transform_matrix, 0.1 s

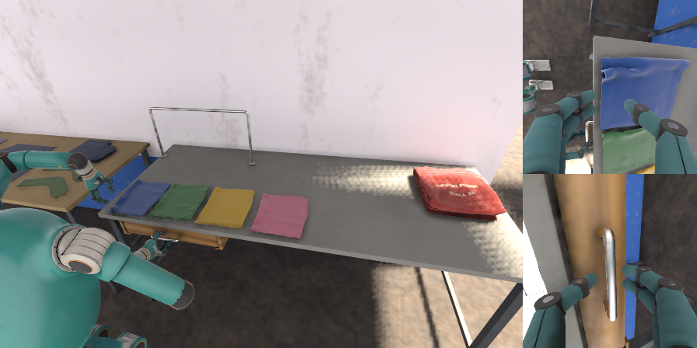R 444 -133 720, 93 2 -37, -37 -1 -93, 35, tips 0 -26 145, 12 25 147, -12 25 147. L 476 135 923, 26 1 -97, 97 1 26, 39, tips 0 29 145, 12 -28 147, -12 -27 147. Base. Camera -315 -874 1683, 80 24 -55, 26 -96 -6
right matrix: 0.018 -0.371 0.928 0.444 -1.000 -0.007 0.017 -0.133 0.000 -0.929 -0.371 0.720; gripper: 0.035; thumb: 0.000 -0.026 0.145; index: 0.012 0.025 0.147; middle: -0.012 0.025 0.147
left matrix: -0.014 0.966 0.258 0.476 1.000 0.012 0.008 0.135 0.005 0.258 -0.966 0.923; gripper: 0.039; thumb: 0.000 0.029 0.145; index: 0.012 -0.028 0.147; middle: -0.012 -0.027 0.147
base: 0.000 0.000 0.000

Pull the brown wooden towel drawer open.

right matrix: 0.019 -0.372 0.928 0.447 -1.000 -0.007 0.017 -0.133 0.000 -0.928 -0.372 0.718; thumb: 0.000 -0.027 0.145; index: 0.012 0.026 0.147
left gripper: 0.040; middle: -0.012 -0.028 0.147
